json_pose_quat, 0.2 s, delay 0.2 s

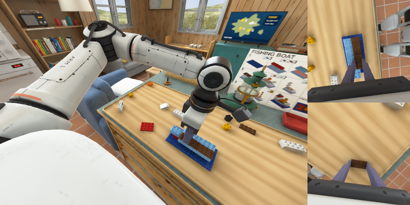R 396 -331 25, 0 0 -100, 48 -88 0, 61. L 386 68 73, 0 0 -100, -100 4 0, 24. Base. Camera 138 50 431, 61 45 -65, 59 -80 0
{"right": {"position": [0.396, -0.331, 0.025], "rotation": [0.000, -0.969, -0.247, -0.001], "gripper": 0.061}, "left": {"position": [0.386, 0.068, 0.073], "rotation": [0.002, 0.693, -0.721, 0.000], "gripper": 0.024}, "base": [0.000, 0.000, 0.000]}

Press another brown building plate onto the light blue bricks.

{"right": {"position": [0.396, -0.331, 0.023], "rotation": [0.000, -0.969, -0.246, -0.001], "gripper": 0.041}, "left": {"position": [0.385, 0.070, 0.073], "rotation": [0.002, 0.693, -0.721, 0.001], "gripper": 0.013}}
